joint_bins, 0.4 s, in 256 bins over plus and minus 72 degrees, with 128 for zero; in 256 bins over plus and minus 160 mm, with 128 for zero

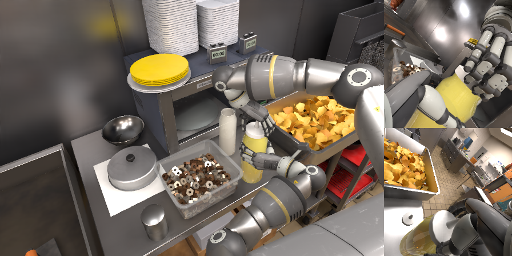R joints 138 24 -130 72 119 -115 168, 614 -235 227, -1 0 -100, -71 -71 1, 60, tips 7 6 104, 20 78 105, 4 80 105, -11 73 102, -23 75 92. L joints 74 -22 -81 74 -32 -107 167, 609 -234 164, 92 -35 -14, -36 -93 0, 72, tips 12 5 104, 18 -79 105, 3 -80 105, -10 -80 102, -24 -78 91. Torso joints 213. Camera 179 210 741, 69 -35 -64, -50 -86 -7

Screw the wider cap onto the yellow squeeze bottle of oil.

128 128 128 127 129 127 130 142 128 128 128 128 128 128 128 128 128 128 126 128 128 128 128 128 128 128 128 128 128 128 182 129 128 129 128 128 128 128 128 128 128 127 128 129 130 129 128
